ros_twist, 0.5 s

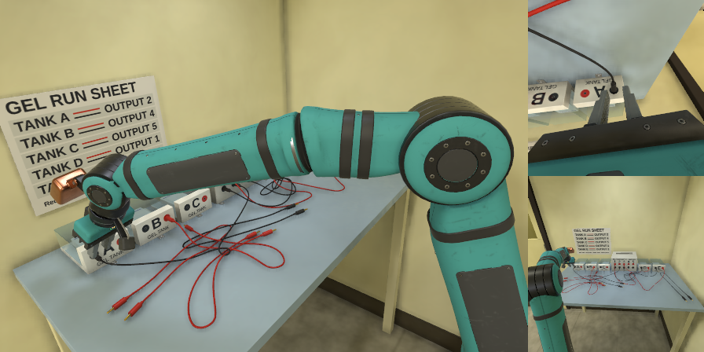R 904 154 87, 55 -2 -83, 3 100 0, 25. Camera 259 506 505, 46 -80 -40, -88 -47 -7

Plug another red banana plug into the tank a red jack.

twist: {linear: {x: -0.115, y: 0.021, z: -0.005}, angular: {x: -0.02, y: 0.04, z: 1.30}}
gripper: {position: 0.025}
